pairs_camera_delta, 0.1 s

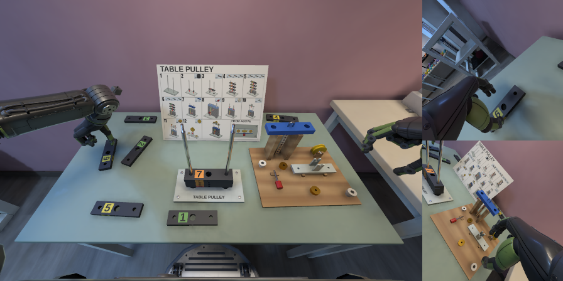R 398 41 364, -1 65 76, -42 -69 59, 53, tips 15 13 124, 23 80 125, 6 81 125, -10 41 66, -22 39 59. L -410 7 592, -2 69 72, 100 4 -2, 56, tips 15 -12 124, 24 -82 125, 6 -82 125, -10 -40 66, -21 -39 60. Base. Head 0 49. Camera 521, 0 -66 -75

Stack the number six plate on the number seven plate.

R: position x=+0 y=+0 z=+0 rotation rx=-0.1 ry=+0.0 rz=+0.0 grip=+1 thumb thumb_x=+0 thumb_y=+0 thumb_z=+0 index index_x=+0 index_y=+0 index_z=+0 middle middle_x=+0 middle_y=+0 middle_z=+0 ring ring_x=+0 ring_y=-1 ring_z=-1 little little_x=+0 little_y=+0 little_z=+0 | L: position x=-6 y=+14 z=+22 rotation rx=+0.5 ry=-1.4 rz=-1.5 grip=+1 thumb thumb_x=+0 thumb_y=+0 thumb_z=+0 index index_x=+0 index_y=-1 index_z=+0 middle middle_x=+0 middle_y=+0 middle_z=+0 ring ring_x=+0 ring_y=+0 ring_z=+0 little little_x=+0 little_y=+0 little_z=+0 | base forward=+0 left=+0 turn_left=+0.0
